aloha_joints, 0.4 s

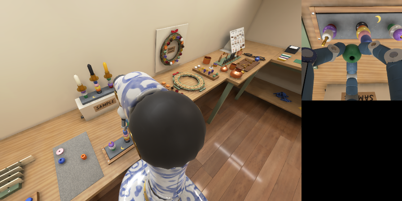R joints 51 -9 41 126 8 60 -74, 359 -27 171, 1 2 -100, 50 87 2, 22, tips 0 -19 146, 16 10 146, -16 9 146. Torso joints 434. Base. Camera 6 101 682, 58 -43 -69, -60 -80 0
[0.889, -0.149, 0.719, 2.203, 0.137, 1.049, -1.291, 0.15, 0.000, -0.019, 0.146, 0.016, 0.010, 0.146, -0.016, 0.009, 0.146, 0.434, 0.000, 0.000, 0.000]

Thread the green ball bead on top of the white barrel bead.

[0.932, -0.059, 0.645, 2.150, 0.053, 1.034, -1.363, 0.13, 0.000, 0.010, 0.128, -0.018, -0.012, 0.116, 0.019, -0.011, 0.117, 0.434, 0.000, 0.000, 0.000]
